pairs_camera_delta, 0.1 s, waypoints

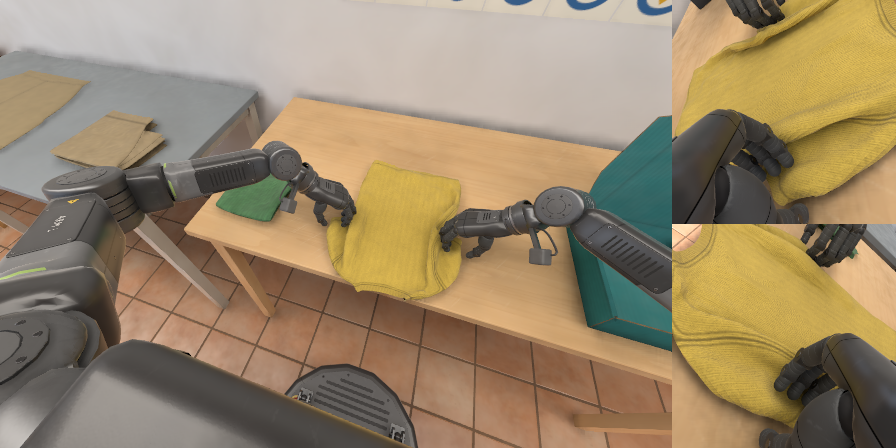R 295 63 629, 2 60 80, -89 -35 28, 36, tips 15 22 124, 21 72 126, 4 72 125, -13 73 121, -28 75 109. L -5 -5 687, 1 59 80, -100 3 0, 35, tips 15 -22 124, 21 -72 125, 4 -72 125, -13 -73 122, -28 -74 109. Base. Head 18 51. Camera 567, -1 -59 -80

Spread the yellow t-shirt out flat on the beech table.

R: position x=+0 y=+2 z=+3 grip=-1 thumb thumb_x=+0 thumb_y=+0 thumb_z=+0 index index_x=+0 index_y=+0 index_z=+0 middle middle_x=+0 middle_y=+1 middle_z=+0 ring ring_x=+0 ring_y=+0 ring_z=+0 little little_x=+0 little_y=+0 little_z=+0 | L: position x=+0 y=+1 z=+2 rotation rx=-0.1 ry=-0.4 rz=-0.4 grip=-1 thumb thumb_x=+0 thumb_y=+0 thumb_z=+0 index index_x=+0 index_y=+0 index_z=+0 middle middle_x=+0 middle_y=+0 middle_z=+0 ring ring_x=+0 ring_y=+0 ring_z=+0 little little_x=+0 little_y=+0 little_z=+0 | base forward=+0 left=+0 turn_left=+0.0
